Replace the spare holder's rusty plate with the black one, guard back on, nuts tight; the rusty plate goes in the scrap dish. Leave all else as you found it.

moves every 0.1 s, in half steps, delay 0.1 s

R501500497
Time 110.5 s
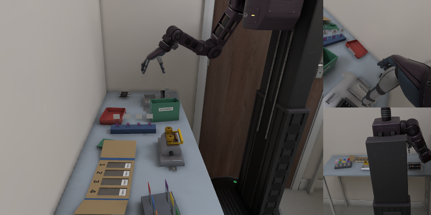C525 R494574512500600500401500487081t513490603i518589604m503590605r489590602l476588586e571551550

Rm500499500
Ri498500500m500484499r500491501l500498501
Ri496500500m500463488r500464495l502480506
Ri496500500m501452468r502446473l505455497
Ri497500500m502463463r502455456l506448474
Rm502483472l504465460
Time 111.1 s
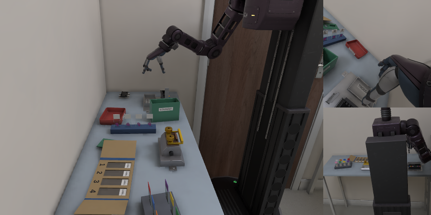C525 R494574512500600500401500487065t513490603i514589604m504546586r490544589l479556590e571551550

Rr501496480
Rm500498494l500499487
Rm500500496r500500498l501500498
Rr500501496l500501497 B500502500
Rr500501497l500501497 B501507500
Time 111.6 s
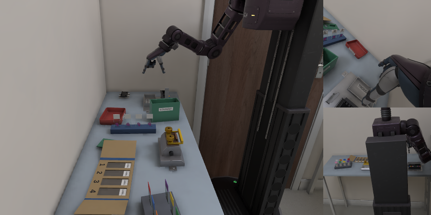C525 R494574512500600500401500487061t513489603i513589604m505536563r492533559l482532553e571551550

B501514499
R501498494r500500499 B502521498
B502528498
B503534498
B503541498
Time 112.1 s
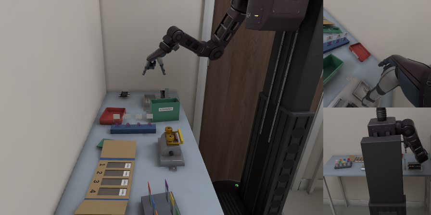C525 R494574502500600500401500487061t513489603i513589604m505537563r492534556l482533550e571551542

B504547497
B504553497
B505558497
B505562497
B505566496
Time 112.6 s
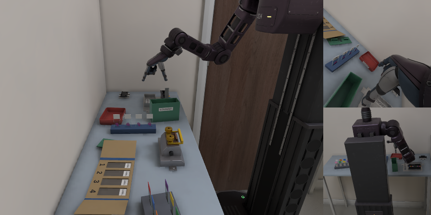C525 R496574477500600500401500488061t513489603i513589604m505537563r492534556l482533550e573551517

B505569496
B506572495
B507574495
B506575495
B506576496
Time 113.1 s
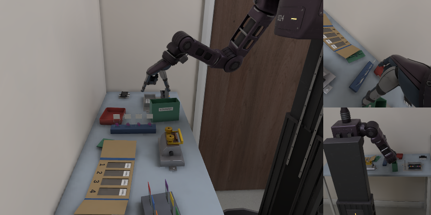C525 R497574443500600500401500490061t513489603i513589604m505537563r492534556l482533550e575551482

B506577496
B507576496
B506574495
B506572496
B506570496
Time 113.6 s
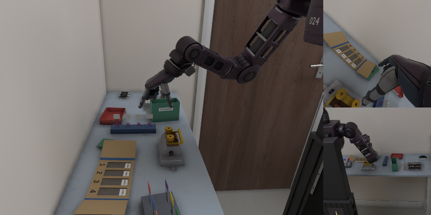C525 R499574405500600500400500491061t513489603i513589604m505537563r492534556l482533550e577551443

B506567496
B505563496
B504558497
B504554497
B504548497
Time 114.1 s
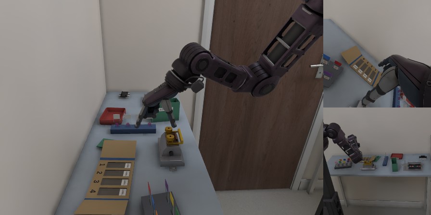C525 R499574374500600500400500493061t513489603i513589604m505537563r492534556l482533550e578551410

B504542497
B503536498
B502529498
B501522499
B501516499
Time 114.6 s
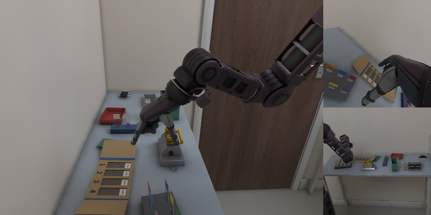C525 R499574355500600500400500494061t513489603i513589604m505537563r492534556l482533550e578551390

B501509500
hold
hold
hold
hold
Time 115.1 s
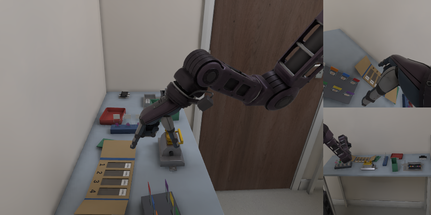C525 R499574353500600500400500494061t513489603i513589604m505537563r492534556l482533550e578551385

hold
hold
hold
R497500502501498502500e498496513
R494504509503494505500e496488528
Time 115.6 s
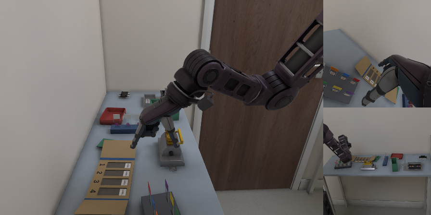C525 R499574352500600500400500493061t513489603i513589604m505537563r492534556l482533550e578551385

R491508515504490507500e496478550
R490512522504486510500e494466567
R492516536503484508500e495452583
R498524550503484505500e497440594
R507528569502486503500e501426600
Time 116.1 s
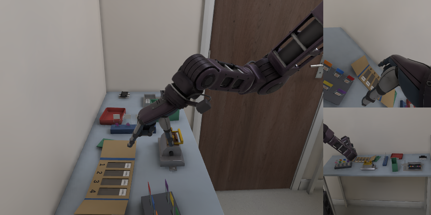C525 R497577359494600503402495483061t513489603i513589604m505537563r492534556l482533550e577544398

R516530587500490500500e507412602
R526528606500496496500e514400599
R533522625499502494500e519394592
R542514636497508492500e526392580
R545502637496512493500e529394566
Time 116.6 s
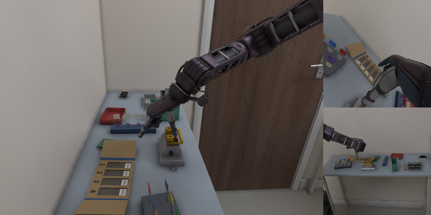C525 R502583384496600503402496479061t513489603i513589604m505537563r492534556l482533550e579523421

R546492631496516493500e533402553
R542484617497516495500e529418539
R537482597498516497500e527432528
R527484570499512498500e518452517
R517490539e511468510
